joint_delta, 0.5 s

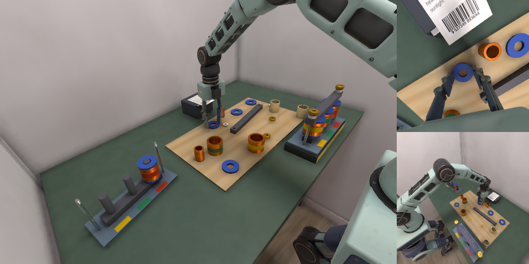R joints 11 56 0 72 0 52 5, 634 -118 832, 0 0 -100, -28 -96 0, 53. Torso joints 349. Base. Camera 130 384 1276, 64 -52 -57, -68 -73 -9

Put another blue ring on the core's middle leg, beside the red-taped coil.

R499476500501500522500497 B500500500
